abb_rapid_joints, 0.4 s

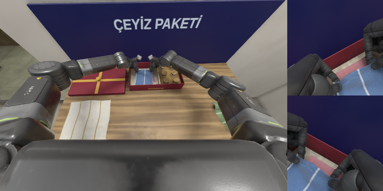R joints 61 25 -72 73 51 -47 47, 601 -55 63, -5 31 -95, 99 15 0, 0, tips 15 39 125, 16 53 126, 6 45 63, -10 43 56, -22 42 51. L joints 74 26 -96 76 51 -40 72, 597 49 64, -2 -31 -95, -100 5 0, 0, tips 15 -39 125, 16 -54 126, 7 -45 63, -10 -42 56, -22 -42 51. Torso joints 341. Base. Head 0 60. Camera 66 0 615, 49 0 -87, 0 -100 0
T_ROB_R: MoveAbsJ [60.9,24.9,-72.1,73.0,50.9,-47.1,47.3], vmax, fine, tool0;
T_ROB_R: g_MoveTo 0.0;
T_ROB_R: Set_thumb [15.5,38.8,124.9];
T_ROB_R: Set_index [16.3,53.0,126.0];
T_ROB_R: Set_middle [6.5,44.8,62.6];
T_ROB_R: Set_ring [-9.7,42.8,56.0];
T_ROB_R: Set_little [-21.8,41.5,51.2];
T_ROB_L: MoveAbsJ [74.2,25.9,-95.7,76.3,50.6,-40.1,71.9], vmax, fine, tool0;
T_ROB_L: g_MoveTo 0.0;
T_ROB_L: Set_thumb [15.1,-39.4,125.0];
T_ROB_L: Set_index [16.1,-54.1,126.3];
T_ROB_L: Set_middle [6.7,-44.7,62.6];
T_ROB_L: Set_ring [-10.0,-42.5,56.1];
T_ROB_L: Set_little [-21.7,-41.9,51.2];
Set_torso [340.8];
Set_base [0.0,0.0,0.0];
Set_head [0.0,59.9];

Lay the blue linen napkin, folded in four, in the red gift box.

T_ROB_R: MoveAbsJ [61.1,21.9,-72.4,66.0,53.1,-44.1,43.3], vmax, fine, tool0;
T_ROB_R: g_MoveTo 0.1;
T_ROB_R: Set_thumb [17.7,60.6,115.9];
T_ROB_R: Set_index [20.4,30.3,116.3];
T_ROB_R: Set_middle [6.5,44.8,62.5];
T_ROB_R: Set_ring [-9.8,43.0,55.8];
T_ROB_R: Set_little [-21.4,41.5,51.2];
T_ROB_L: MoveAbsJ [73.0,23.1,-95.8,69.5,53.0,-37.1,67.9], vmax, fine, tool0;
T_ROB_L: g_MoveTo 0.2;
T_ROB_L: Set_thumb [17.7,-61.3,116.3];
T_ROB_L: Set_index [21.5,-28.3,115.6];
T_ROB_L: Set_middle [6.7,-44.7,62.5];
T_ROB_L: Set_ring [-10.1,-42.7,56.0];
T_ROB_L: Set_little [-21.2,-41.4,51.6];
Set_base [-0.1,0.0,0.0];
